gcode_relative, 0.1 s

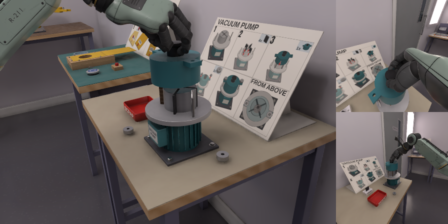R 667 -144 266, 54 21 -81, 47 -88 8, 29, tips 18 33 148, 31 82 150, 7 79 149, -13 51 67. Base. Camera 344 -696 405, 43 79 -44, 86 -50 -6

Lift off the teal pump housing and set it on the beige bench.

G91 G1 X6.5 Y18.6 Z4.5 A-0.1 B0.5 C2.7 S14.2
